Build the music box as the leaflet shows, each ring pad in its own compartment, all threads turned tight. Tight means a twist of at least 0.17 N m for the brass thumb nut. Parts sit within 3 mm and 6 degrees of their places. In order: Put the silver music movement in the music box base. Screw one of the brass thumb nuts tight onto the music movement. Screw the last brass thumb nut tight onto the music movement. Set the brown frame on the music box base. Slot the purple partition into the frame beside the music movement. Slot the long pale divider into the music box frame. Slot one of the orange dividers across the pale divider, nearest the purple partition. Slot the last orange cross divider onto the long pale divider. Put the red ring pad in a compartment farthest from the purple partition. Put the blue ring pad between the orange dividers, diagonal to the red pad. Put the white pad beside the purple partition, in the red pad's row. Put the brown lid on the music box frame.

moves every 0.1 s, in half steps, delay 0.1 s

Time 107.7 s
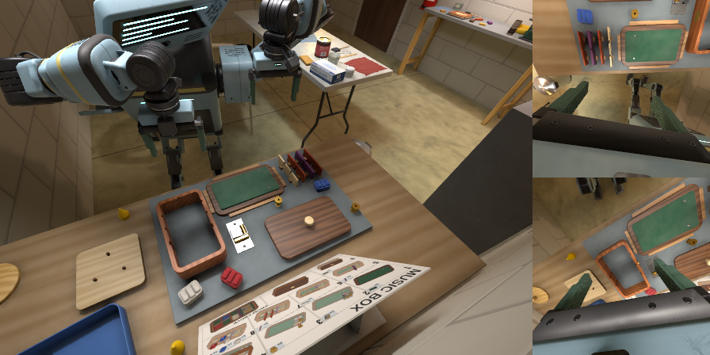C550 R448609364500600499598500519110e372571375 L507598408499600499402499480110e540560476

hold
B501502503
B505508512
B509516523
B513524534
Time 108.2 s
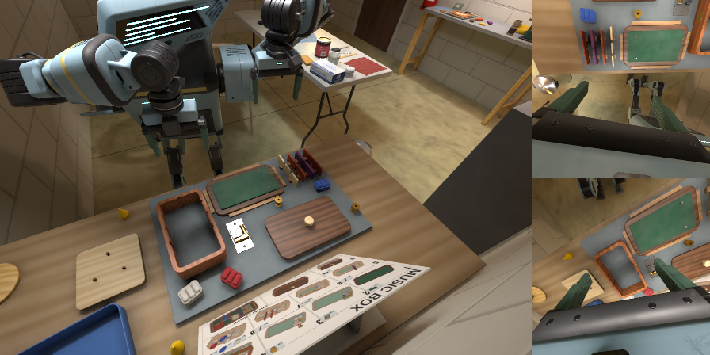C550 R454609365501600499598499522110e379571372 L512597410500600499403500477110e543560480

B516529541
B518532545
B518533546
B518531545
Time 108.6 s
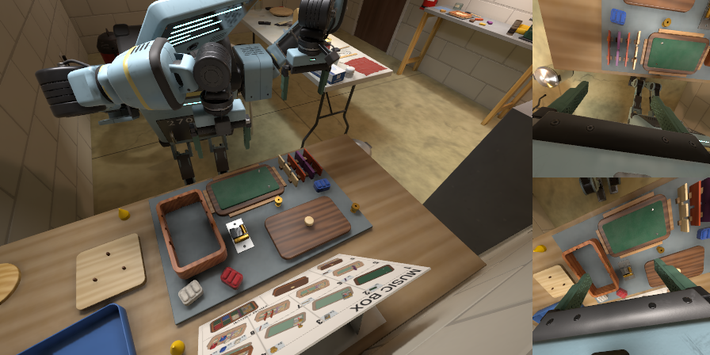C550 R484609367501600499594500535110e408571365 L535598420500600499407499464110e556560493

B516527540
B512522532
B508515522
B504507510
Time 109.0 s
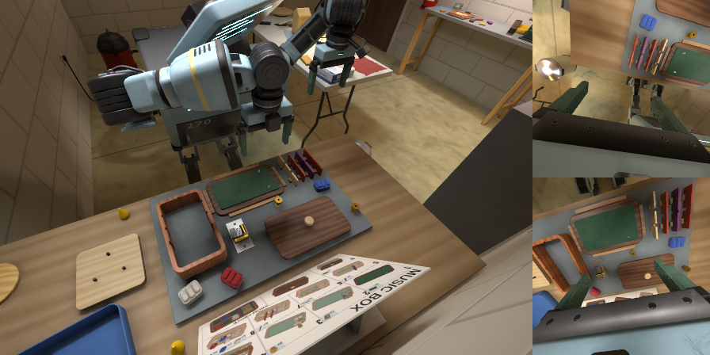C550 R504609371500600500590500543110e426571362 L551598428499600499410499456110e563560502

hold
hold
hold
hold
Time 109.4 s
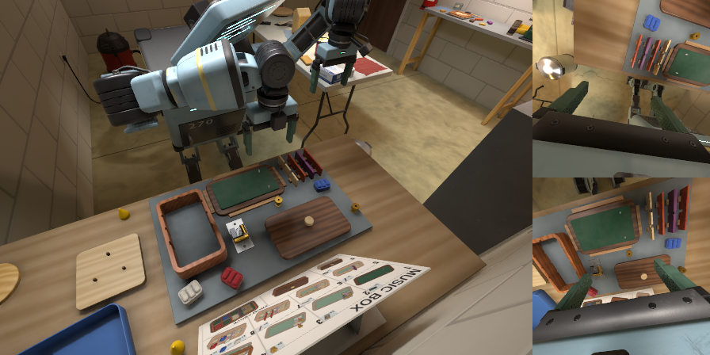C550 R505609371501600499590500544110e430571362 L551598429500600499411499455110e565560504

hold
hold
hold
R495508493500500500460
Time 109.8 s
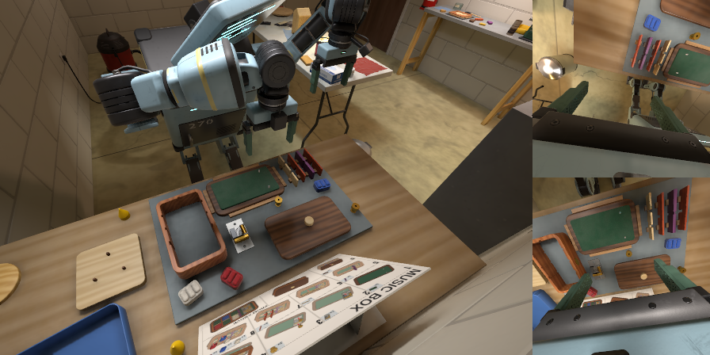C550 R506609371501600499590500544110e430571362 L551598429500600499411499455110e565560504

R491516486500500500460
R484532472500500500460
R477546457500502500464
R467560444
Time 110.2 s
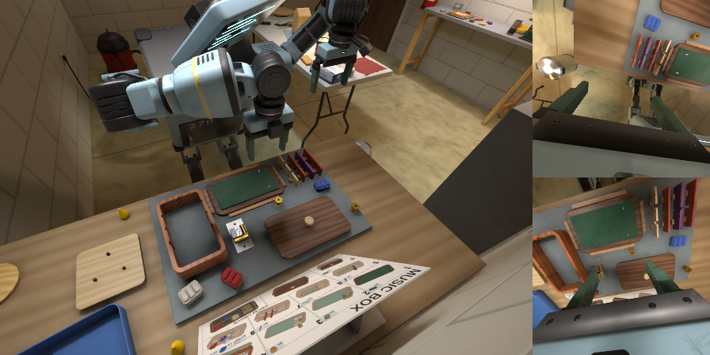C550 R503615366501600499590500544067e426575357 L551598429500600499411499455110e565560504

R462570435
R460574434501502502500
R460576434
R461576431500502500500e454538472
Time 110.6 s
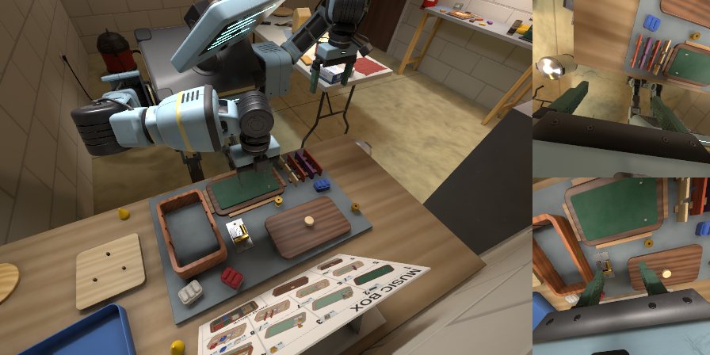C550 R495629353500600500591500543060e419582351 L551598429500600499411499455110e565560504

R462574433e460536476
R467574442500502500500e467538480
R473576452e475538483
R479568465
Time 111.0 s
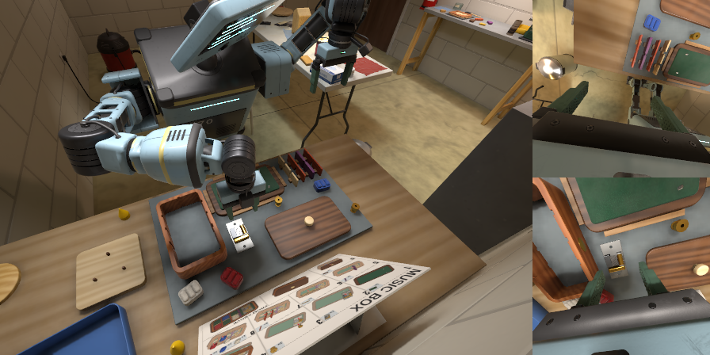C550 R488645339500600500591500541060e411590345 L551598429500600499411499455110e565560504

R486558479
R495538491500500500500
R499524496
R500512500
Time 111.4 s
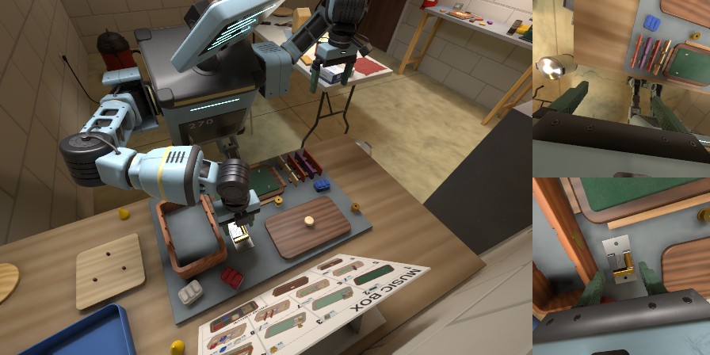C550 R486657335500600500591500541060e408597343 L551598429500600499411499455110e565560504

hold
hold
hold
R501502497
R501508497
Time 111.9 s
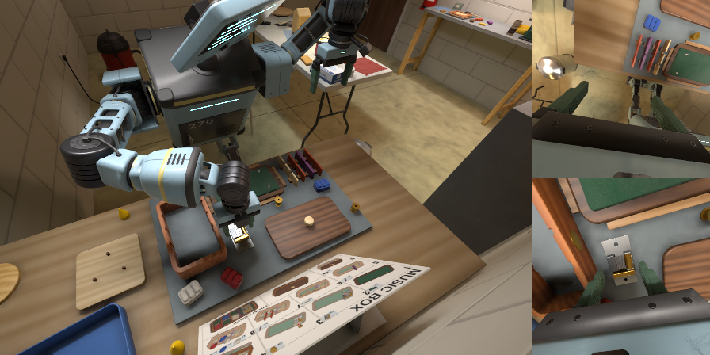C550 R486657335500600500591500541060e408598343 L551598429500600499411499455110e565560504

R501518497500498500500
R501524497
R502526499
R500524500
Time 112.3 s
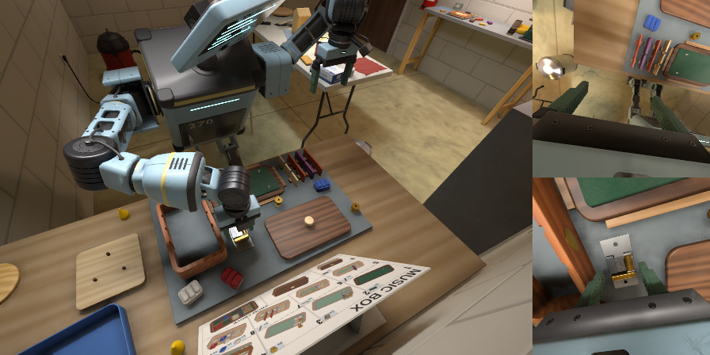C550 R486661334500600500591500542060e409599343 L551598429500600499411499455110e565560504

R500518500
R500510500
R500504500
R500502500
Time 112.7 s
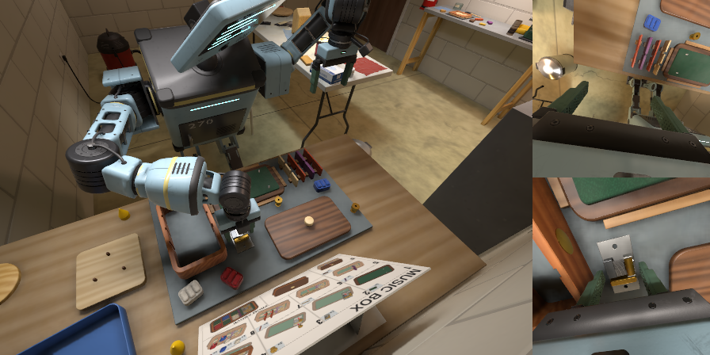C550 R486665334500600500591500542060e409601342 L551598429500600499411499455110e565560504

hold
hold
R500500500500500500460
R500500500500500500460
R500500500500500500460
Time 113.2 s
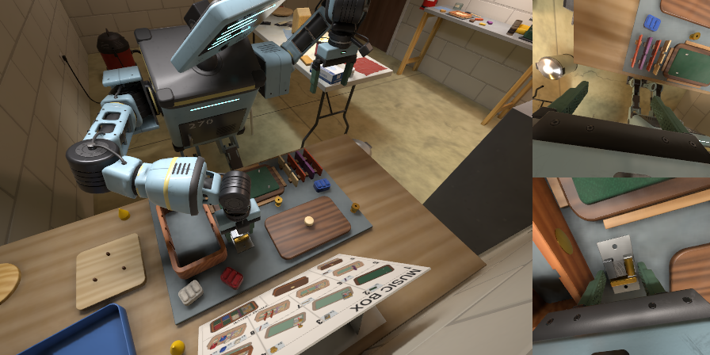C550 R486665334500600500591500542049e409602342 L551598429500600499411499455110e565560504

R500500500500500500460
R500498500500500500490
R500492500500500500490
R501482502500500500490
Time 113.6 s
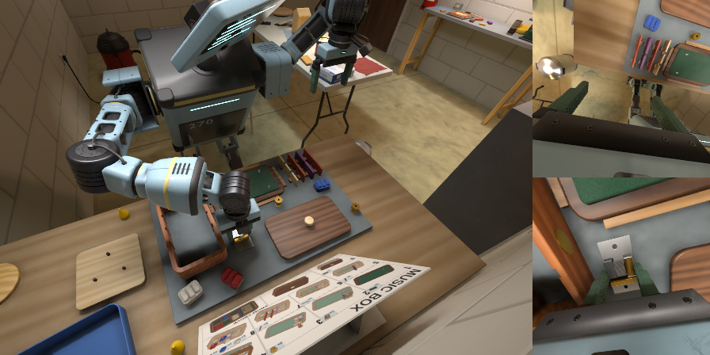C550 R486665334500600500591500542045e409602342 L551598429500600499411499455110e565560504

R502468506
R505458513
R512456528
R516460545
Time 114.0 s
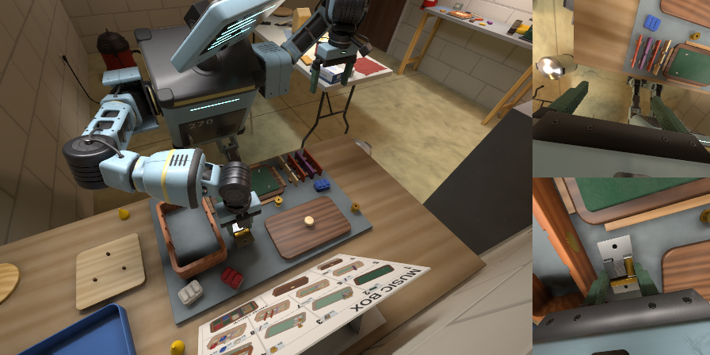C550 R487658336500600500591500542045e409599343 L551598429500600499411499455110e565560504

R523470564e519472510
R528484581
R532494591500498500500
R533498594
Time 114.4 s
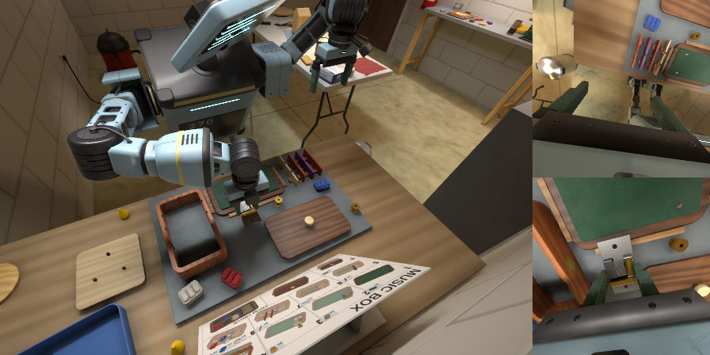C550 R492652351500600499591500542045e413594345 L551598429500600499411499455110e565560504

R534500596
R533500594
R531500589
R529504583e547490524
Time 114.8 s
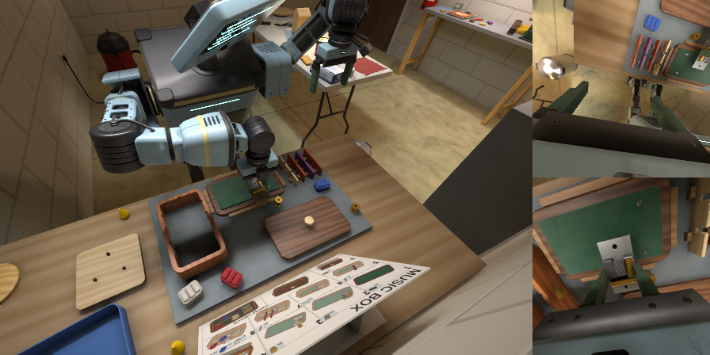C550 R499653372500600500590500543045e423592349 L551598429500600499411499455110e565560504

R524506568e542490523
R518508551
R511510530502498499500
R505510515
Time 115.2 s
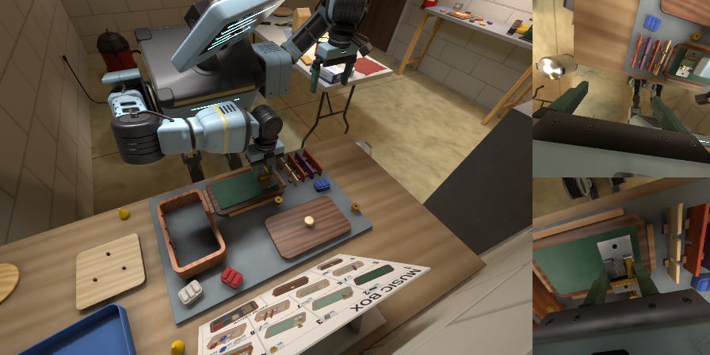C550 R503655386500600500590500543045e433591354 L551598429500600499411499455110e565560504

R502504506
hold
hold
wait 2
R500504500
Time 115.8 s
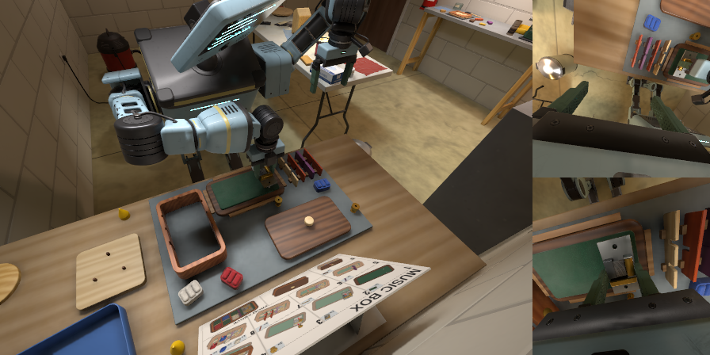C550 R504655387500600500590499544045e434591354 L551598429500600499411499455110e565560504

R500508500
R500514500
R499518498500502500500
R499518498
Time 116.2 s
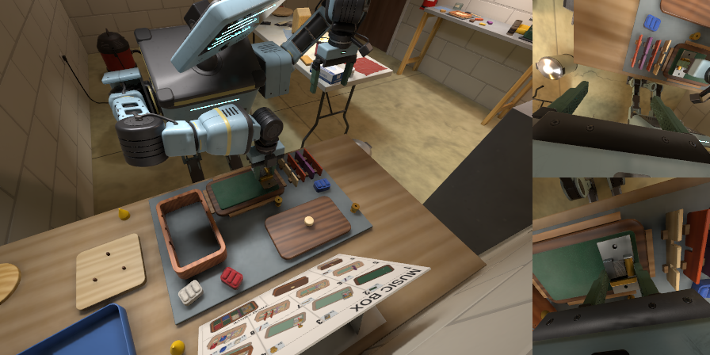C550 R504658387500600500590500543045e434593354 L551598429500600499411499455110e565560504

R500516500
R500510500
R500506500
hold
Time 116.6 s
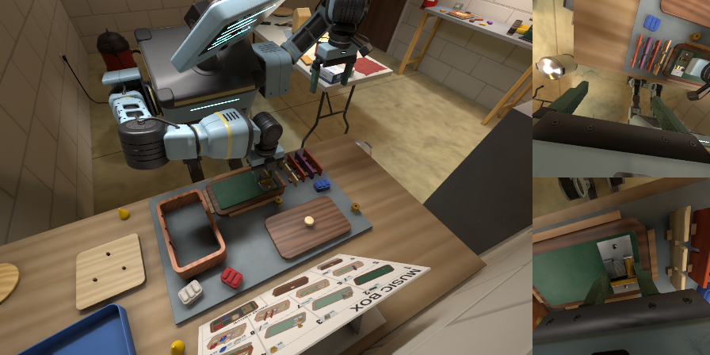C550 R504660387500600500590499543045e434594353 L551598429500600499411499455110e565560504

hold
R500502500500500500511
hold
hold
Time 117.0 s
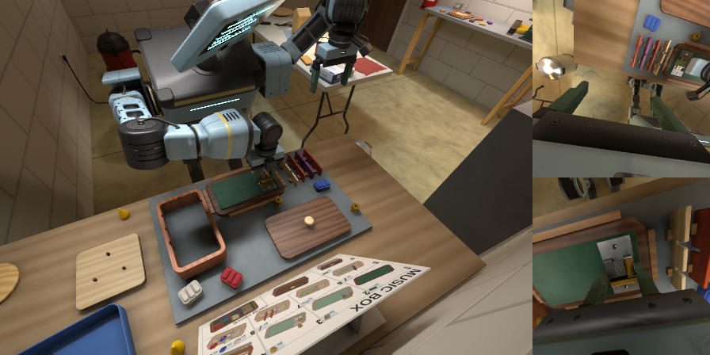C550 R504661387500600500590500543056e434594353 L551598429500600499411499455110e565560504

hold
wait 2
R500492500
R500482500
R502472495500496500500
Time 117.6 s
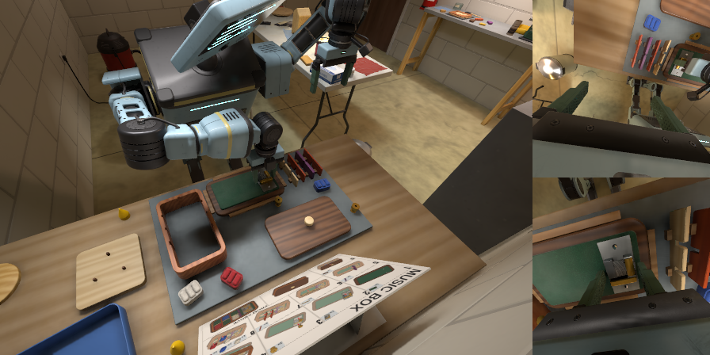C550 R504659387500600500590500543056e434593353 L551598429500600499411499455110e565560504

R506464487500492500500
R514462474500482500500
R522466460500472500500
R528476446500462500500
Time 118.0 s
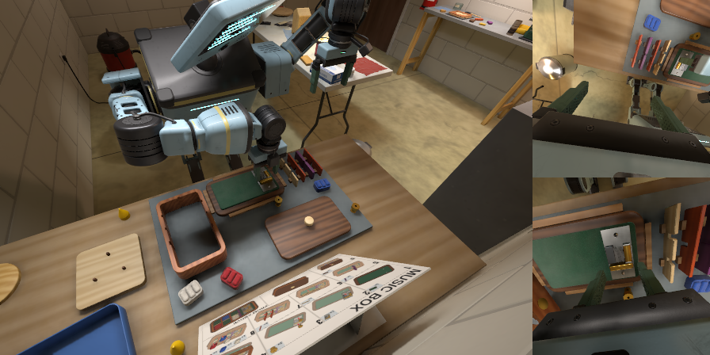C550 R506651381500600500584500554056e434592354 L551598429500600499411499455110e565560504

R532488434500456500500
R534504433500456500500
R530516441500458500500
R523522456500468500500
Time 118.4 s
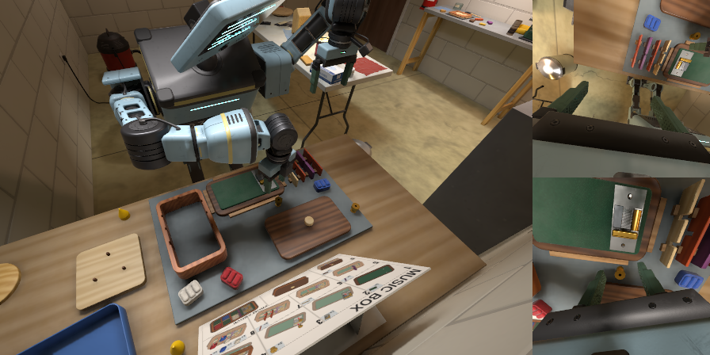C550 R513651369500600501566500575056e436595354 L551598429500600499411499455110e565560504

R515522471497480499500
R507520485497490499500
R502516495500496500500e503502501
hold
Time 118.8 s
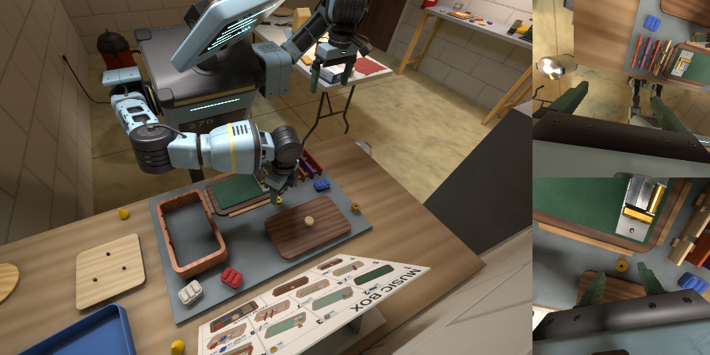C550 R515655364500600500555500584056e438599355 L551598429500600499411499455110e565560504

hold
R501502502
hold
R500500500500500500479
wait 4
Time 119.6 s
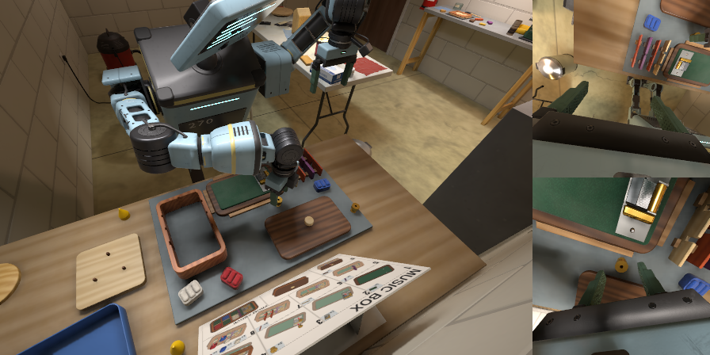C550 R515656364500600500555500584056e438599355 L551598429500600499411499455110e565559504

hold
hold
hold
hold
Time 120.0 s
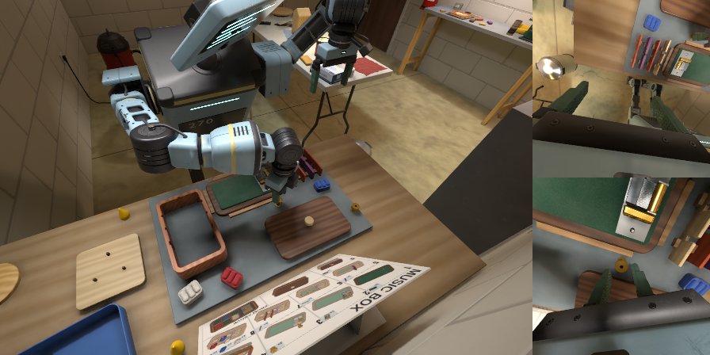C550 R515656364500600500555500584035e438599355 L551598429500600499411499455110e565559504

R500506500
R501514502
R501522502
R501526502
R500524500
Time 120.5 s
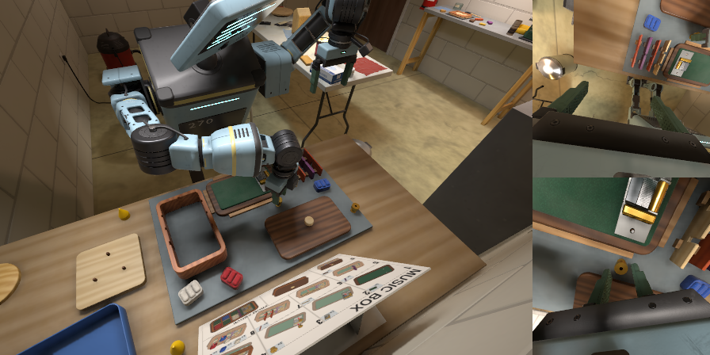C550 R516658364500600500555500584035e439600355 L551598429500600499411499455110e565559504

R500516500
R500508500
hold
hold
